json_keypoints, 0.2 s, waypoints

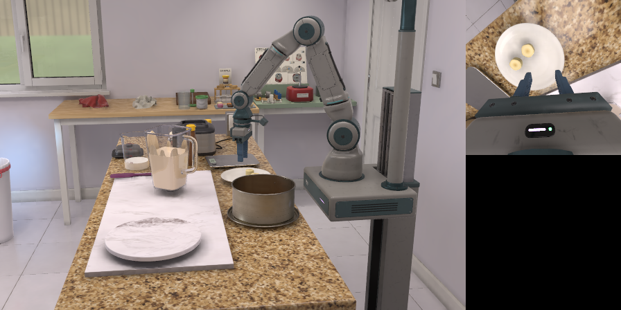R 403 -162 107, 0 1 -100, 43 90 0, 48. Base. Camera 695 1783 669, -12 -95 -27, -99 13 -1
{"arm": {"points": [403.6, -162.4, 226.7, 388.4, -192.4, 106.6, 417.7, -131.0, 106.8]}, "base": [0.0, 0.0, 0.000]}

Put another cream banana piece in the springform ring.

{"arm": {"points": [376.0, -213.8, 216.1, 356.3, -241.9, 96.2, 394.1, -185.3, 96.1]}}
